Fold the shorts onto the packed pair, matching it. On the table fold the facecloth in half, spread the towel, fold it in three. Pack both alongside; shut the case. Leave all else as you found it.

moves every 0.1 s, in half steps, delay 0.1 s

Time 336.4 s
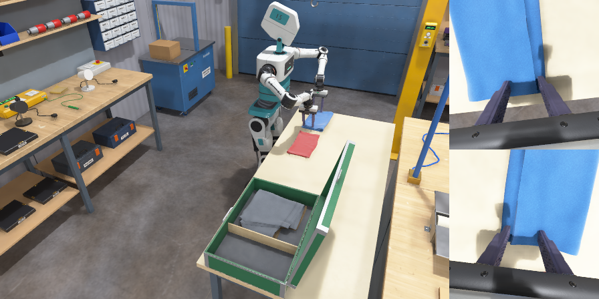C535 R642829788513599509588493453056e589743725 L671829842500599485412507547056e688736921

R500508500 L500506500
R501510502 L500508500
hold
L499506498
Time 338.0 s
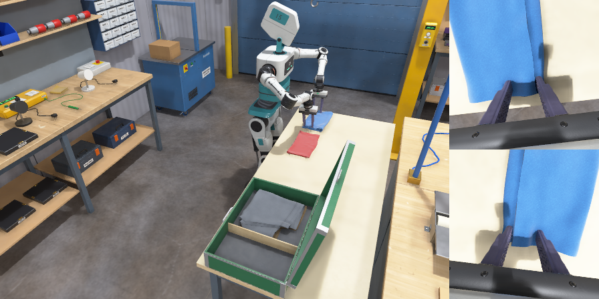C535 R642830788513599509588493453048e589744725 L671830842500599485412508547048e689737920

hold
R500506500500500500500
hold
R500508500500500500494 L500508500498500501494
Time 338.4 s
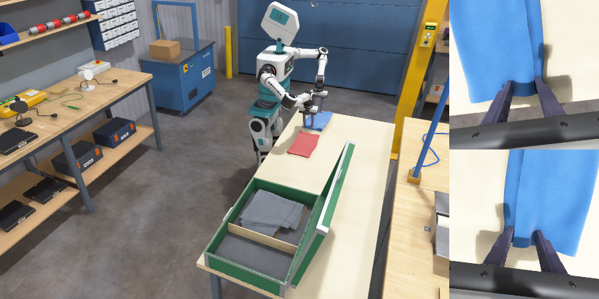C535 R642830788513599509588493453045e589744725 L671830842500599485412507547045e689737920

hold
hold
hold
R499506498501500502495 L499506503501500502495
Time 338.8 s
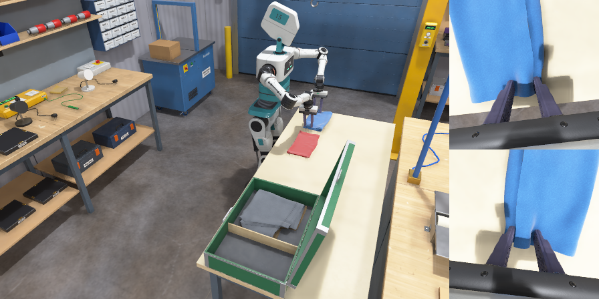C535 R642830788513599509588493453039e589744725 L671830842500599484412508547039e688737921

hold
R500508500
L498508501
R497508499500500500494 L500508500502500499494
hold
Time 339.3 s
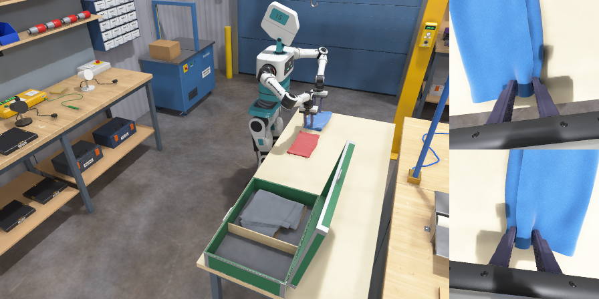C535 R642830788513599509588493453034e589744725 L671830841500599484412507547035e688737921

L499508503
hold
R497508499501500502495 L499508503501498502494
hold
